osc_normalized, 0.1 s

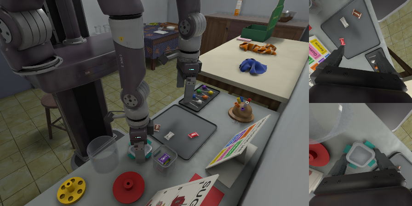R 350 -87 13, 1 0 -100, -66 75 0, 82. L 382 131 147, 0 -1 -100, -69 72 -1, 94. Base. Camera 608 -345 468, -49 64 -59, 80 60 0

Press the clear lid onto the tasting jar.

[0.004, 0.003, 0.012, 0.000, 0.000, 0.000, -0.51, 0.000, 0.000, 0.000, 0.000, 0.000, 0.000, -1.00, 0.000, 0.000, 0.000]
